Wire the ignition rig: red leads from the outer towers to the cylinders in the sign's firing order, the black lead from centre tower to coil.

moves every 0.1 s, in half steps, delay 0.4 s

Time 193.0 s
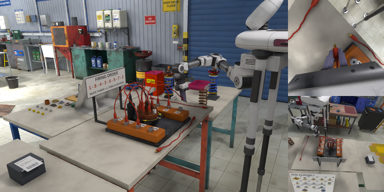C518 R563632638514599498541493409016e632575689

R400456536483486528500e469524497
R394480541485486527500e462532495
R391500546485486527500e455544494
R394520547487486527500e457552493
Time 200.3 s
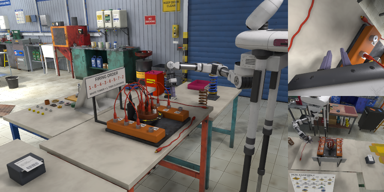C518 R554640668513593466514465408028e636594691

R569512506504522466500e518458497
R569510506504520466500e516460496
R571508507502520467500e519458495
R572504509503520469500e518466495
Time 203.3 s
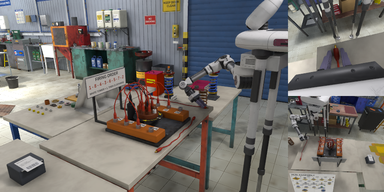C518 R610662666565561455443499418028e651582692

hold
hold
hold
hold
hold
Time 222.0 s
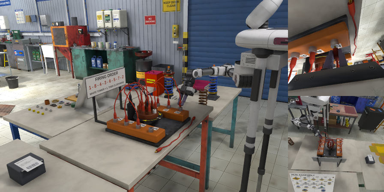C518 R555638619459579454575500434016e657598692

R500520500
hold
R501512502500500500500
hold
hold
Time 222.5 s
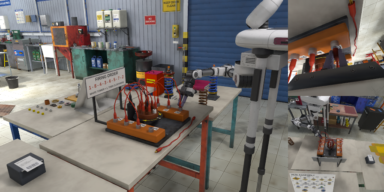C518 R555640619460580455575500434016e656599692

R500506500
R500500500
R500498500
hold
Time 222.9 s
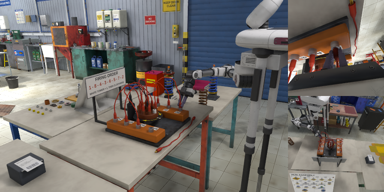C518 R555640619459579454575500433016e657600692

hold
R501500502
R501502502500500500512
hold
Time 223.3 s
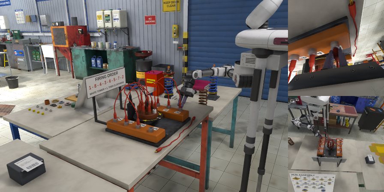C518 R555640619460580455575500433016e656599692

hold
hold
hold
hold
R513484512
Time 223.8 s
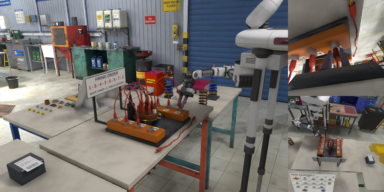C518 R555641619460580455575500433028e656600692

R528470528499502498500
R545462545495514493500
R558464551491524487500
R563480546486530482500
R560496539486532480500
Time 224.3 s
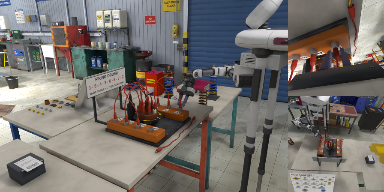C518 R557638621460580455574500433028e658599692

R559504537488532479500e578488479
R559504537488532481500e575482473
R559504537488532481500
R559502537488532481500
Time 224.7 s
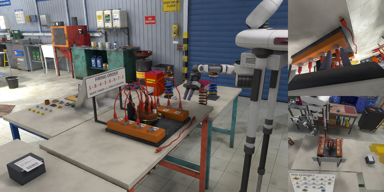C518 R571633631460581456558486420028e678597689

R560504535486532482500
R559504535488532481500e567486461
R559504535488532481500
R559506535488532479500
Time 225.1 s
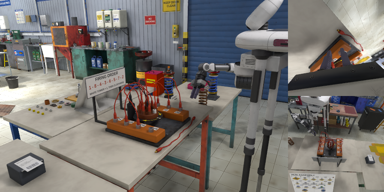C518 R583633639461583459534472411028e694595682

R559506535486532482500e553482454
R553504533488532481500
R538502522490528485500
R520500514493522488500
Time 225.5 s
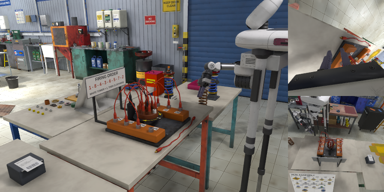C518 R596634647463584460508460409028e708593673

R509502507
R503500503499504498500
R500500500
hold
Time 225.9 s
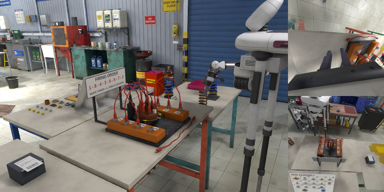C518 R604635652465585461484454413028e715589666

hold
hold
B500501500
B499503500
B499506500
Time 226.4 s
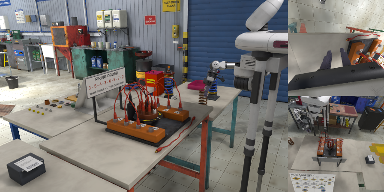C518 R605635652465585462482454413028e716588666

B498509500
B497512500
B496514500
B496517500
B495520501
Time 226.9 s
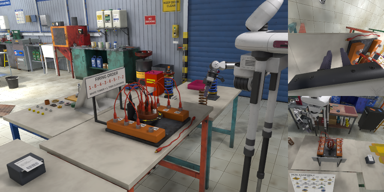C518 R604635651465585462482454413028e714588664

B494523501
B494526500
B493528500
B493531500
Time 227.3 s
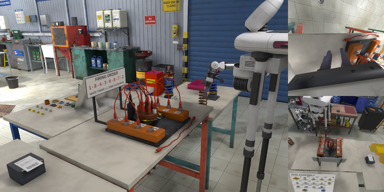C518 R601635646465585462482454413028e712588660

B492533501
B491535500
B491536500
B491538500
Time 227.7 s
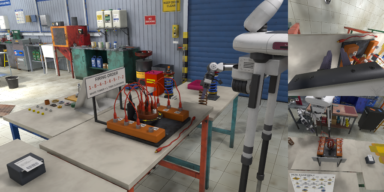C518 R595635635465585462482454413028e705588647

B490540501
B490542501
B490543501
B489544500
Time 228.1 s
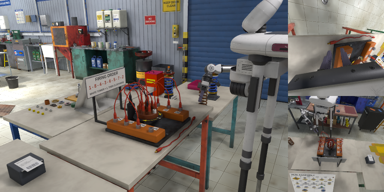C518 R587635621465585462482454413028e697588633

B489545500
B489546501
B489546501
B488546501
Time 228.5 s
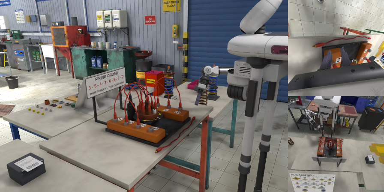C518 R577635605465585462483454413028e687588617

B488546500
B489547500
B489546500
B489546501
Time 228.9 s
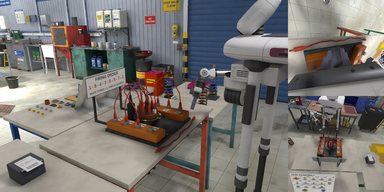C518 R567635587465585462483454413028e677588600

B489545501
B489544501
B489543500
B490542500
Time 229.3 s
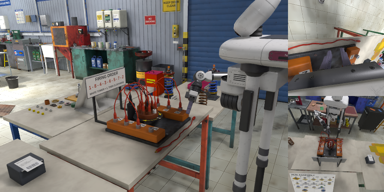C518 R557635570465585462483454413028e666588582

B490541501
B491539501
B491537500
B491535500
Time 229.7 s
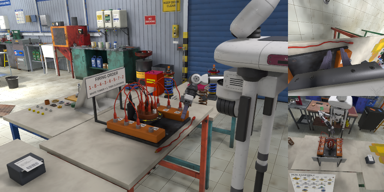C518 R547635553465585461483454413028e657588565

B492533501
B493531501
B493529500
B493526500
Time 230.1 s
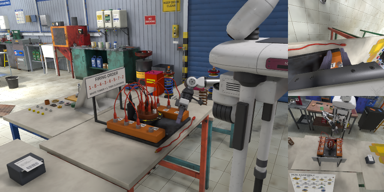C518 R539635538465585461483454413028e649588551

B494523500
B495521500
B496518500
B496515500
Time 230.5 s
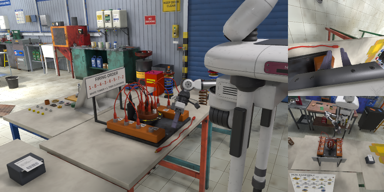C518 R532635526465585461483454413028e642588540

B497512501
B498510500
B499507500
hold
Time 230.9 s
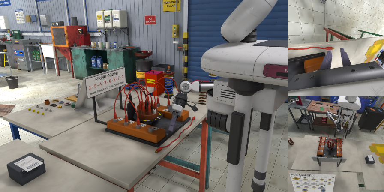C518 R528635518465585461483454413028e638588533

hold
hold
R500500500499506496500
R499500498495514493500
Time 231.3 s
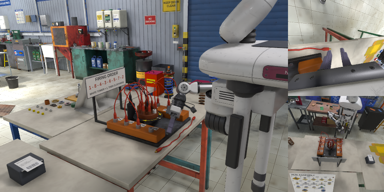C518 R526635515465585461483454413028e637588530

R497502499492524490500
R496506501491532487500
R496506500490534485500
R494506500490534485500e494464500
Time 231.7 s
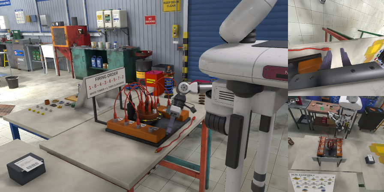C518 R526635515466586462480453414028e636587530

R494506500490534485500
R492506501491534487500
R493506503491534487500
R493506505491534487500e487460499
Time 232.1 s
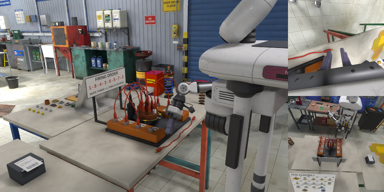C518 R525636515466587464457451424028e635581530

R493506505492534486500e487458499
R493504505492534486500
R494504502491534487500
R494506502491536487500e489488504
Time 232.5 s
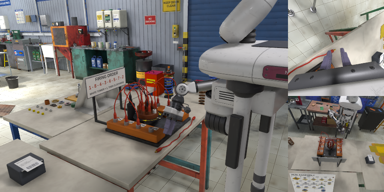C518 R523637516466588466434452442028e633574530

R496508500491536487500e490502508
R495508498491534487500
R494508496491534487500e485488506
R493510494491534487500e489504511
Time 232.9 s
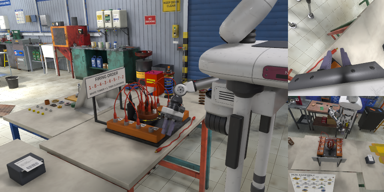C518 R522638516467589469417457464028e630568531

R495510493491534487500e487500509
R496510495491534487500e489502511
R495508498491536487500e489508511
R493506503491536487500e487500509
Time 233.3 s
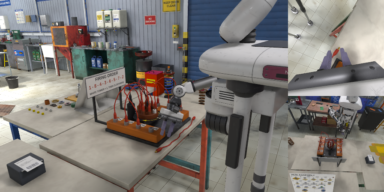C518 R521640516469590471407465490028e628568533

R493502509491534487500e484494508
R493500516491534487500e487506511
R493502522492534486500e490508512
R490504525492534486500e483494511
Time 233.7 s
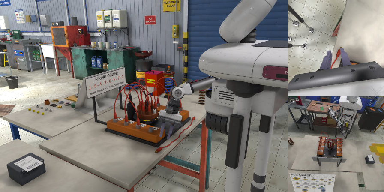C518 R520642515471592472405474517028e625568535

R491512527492536486500e483496511
R490520525493534488500e485518517
R490530519494530490500e486524518
R494536511495526491500e482510514
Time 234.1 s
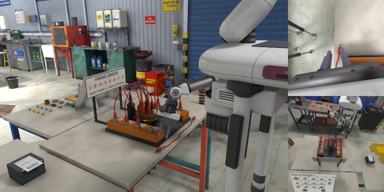C518 R518643519474593474410486542028e622568537

R495534504495518493500
R496526501499512496500
R497518499499506498500
R499510498499504498500
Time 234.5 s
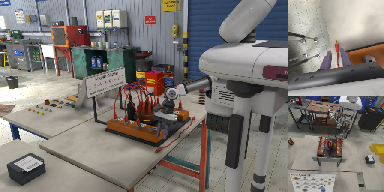C518 R516648523476594475422497562028e618571540

R500504500
hold
hold
R500500500
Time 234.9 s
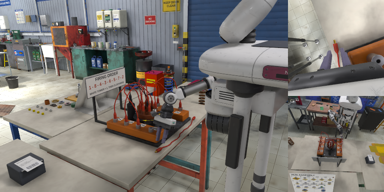C518 R516653523476594475427500568028e616571542

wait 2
R496518495500498500500e491502510
R493534492500496500500e485510517
R493538492500496500500e482514515
R493534494
R496526495
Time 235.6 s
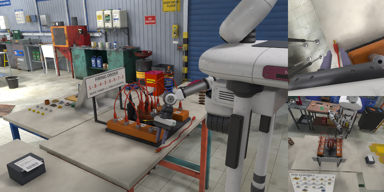C518 R515654523477594475427500568028e615572542

R499522498
R500514500
R498508501
hold
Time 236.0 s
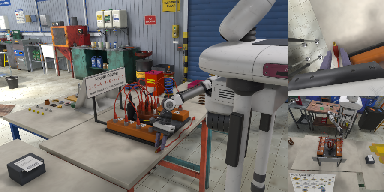C518 R514661521477594474426500567028e612575545

R500502500
R500500500500500500472
hold
R500500500
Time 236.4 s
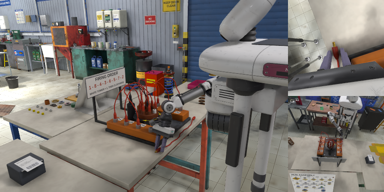C518 R514664521477594475426500567028e611576546

hold
hold
hold
hold
hold
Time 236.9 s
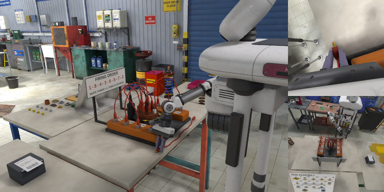C518 R514664521477594475426500567016e612576546

R502478499504498500500
R502452499509496501500
R504428499519492499500
R508418499529486497500e505450481
R511426502534482493500e505480492
R514440509535484491500e499488496
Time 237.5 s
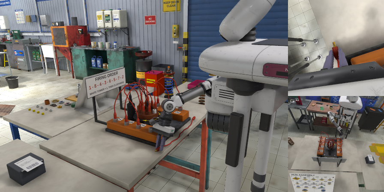C518 R514659521477595477425498566016e612573545

R512454521534484489500e490492502
R510460531534484489500e488490502
R508466544535484491500e489502504
R505468558535484491500e493502505
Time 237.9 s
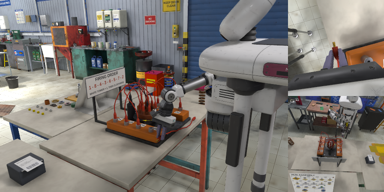C518 R516643522482598498418487556016e613566542

R504468567535484491500e496512506
R503466574535484491500e499504503
R505464575535484491500
R510460576537486490500e510492494
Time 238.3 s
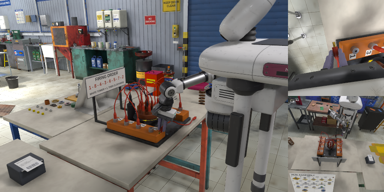C518 R518636532488597521411480541016e612565543

R513456572538486492500e517506494
R516452569536484493500
R516450564535484491500e523484481
R515454561537486490500e521508492
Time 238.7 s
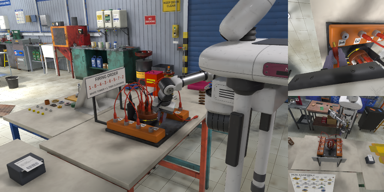C518 R519628547491589544406478525016e612565542

R506464560537486490500
R498474563535484491500
R487486567535484491500
R477500569536484493500
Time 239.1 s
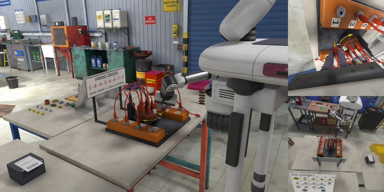C518 R523618561490576565402480508016e617565539

R467514575537486490500e473502519
R462524579535486491500e459504522
R465526576531490490500
R473522568524492491500
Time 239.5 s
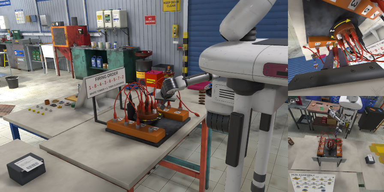C518 R520615575486558581401486492016e617565540

R482518552519494493500
R488512535511498496500
R493508520506500498500e488502507
R495504510
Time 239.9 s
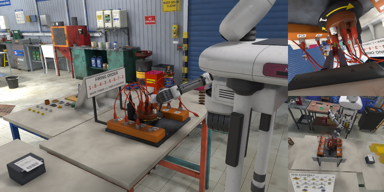C518 R513619592483539590402497483016e609568545

R500500504
R501500502500500500500
hold
hold
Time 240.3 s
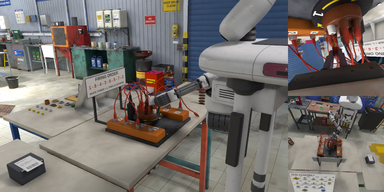C518 R512621597483534592402500482016e607569546

hold
R497512499502500499500
R497522499501500497500
R497524499501500497500
R498522501
